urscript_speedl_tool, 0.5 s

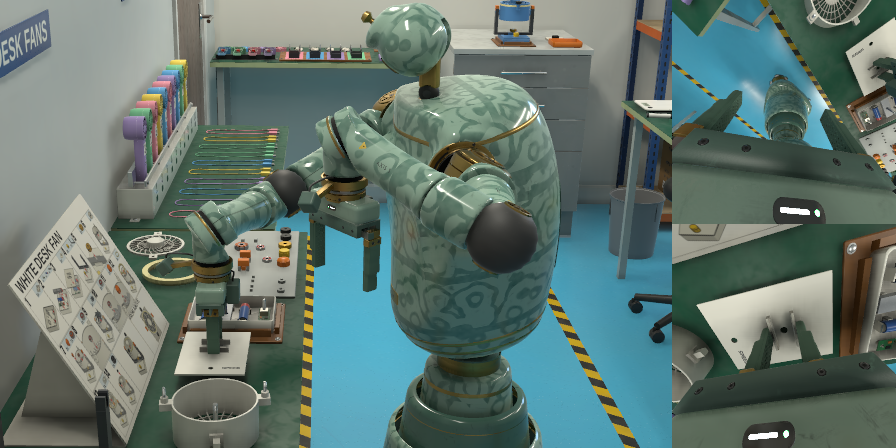R -202 763 1535, 0 100 0, -1 0 100, 33. L 17 566 1383, 0 100 1, -64 -1 77, 110. Base. Camera 807, 0 33 94, 100 -1 0

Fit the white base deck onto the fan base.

speedl(in_tool([-0.001, 0.063, -0.088, 0.01, 0.01, -0.58]), a=5) # right
rq_move(255) # right
speedl(in_tool([0.000, 0.000, 0.000, 0.00, 0.00, 0.00]), a=5) # left
rq_move(0) # left
set_base([0.000, 0.000, 0.000])
